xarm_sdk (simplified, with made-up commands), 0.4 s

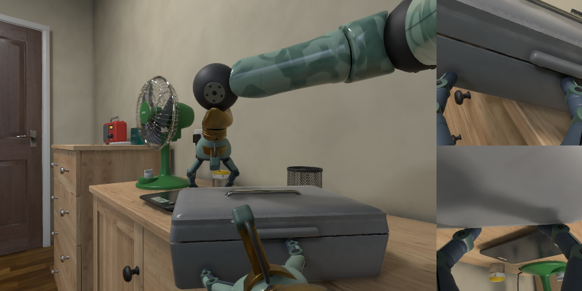R 433 -320 880, 36 -24 -90, 55 83 0, 42, tips 0 -27 96, 0 26 97. L 273 -242 837, 80 -58 -14, -54 -80 27, 80, tips 0 46 97, 0 -45 97. Head -40 0. Camera 108 -61 955, 76 -64 -1, -64 -76 0
right.set_servo_cartesian([433.0, -320.1, 879.8, 180.0, 25.5, 146.5])
right.set_gripper_position(431)
right.move_thumb(0.0, -27.1, 95.9)
right.move_index(0.0, 26.0, 96.6)
left.set_servo_cartesian([273.5, -242.4, 836.7, 116.8, -72.3, 28.1])
left.set_gripper_position(815)
left.move_thumb(0.0, 45.8, 96.5)
left.move_index(0.0, -44.8, 96.8)
head.move(-40.1, 0.1)

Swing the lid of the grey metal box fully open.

right.set_servo_cartesian([424.5, -307.7, 877.8, 180.3, 25.1, 149.9])
right.set_gripper_position(480)
right.move_thumb(0.0, -29.3, 95.9)
right.move_index(0.0, 28.2, 96.6)
left.set_servo_cartesian([265.8, -241.1, 836.9, 117.1, -72.3, 29.4])
left.set_gripper_position(788)
left.move_thumb(0.0, 42.6, 96.6)
left.move_index(0.0, -45.4, 96.7)
